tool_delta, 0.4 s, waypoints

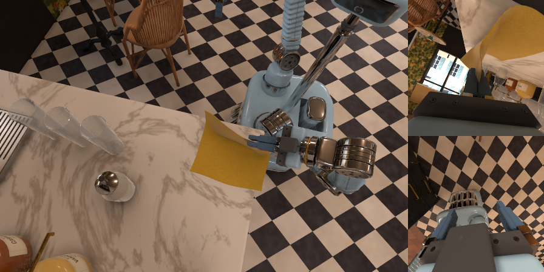R 80 692 905, 0 100 0, 25 0 97, 94. L 135 545 204, -83 45 34, -24 25 -94, 6. Camera 1581, 0 93 37, 100 0 0

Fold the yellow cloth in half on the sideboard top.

L500527501509500483494
